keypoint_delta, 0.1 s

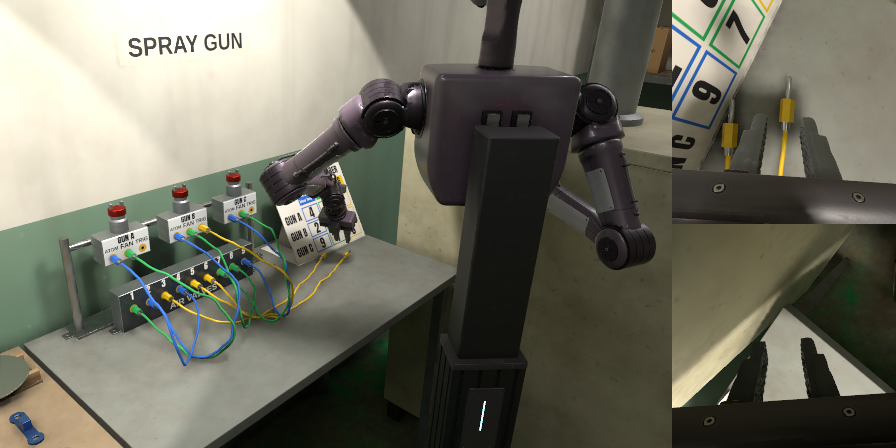R 485 631 1498, -9 89 44, -5 44 -90, 28. L 44 760 1648, 19 87 46, 93 0 -37, 28. Base. Camera 846, 1 40 92, 100 -3 0

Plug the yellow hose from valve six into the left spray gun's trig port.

R500500500 L502526498499500501499499501 B500500500
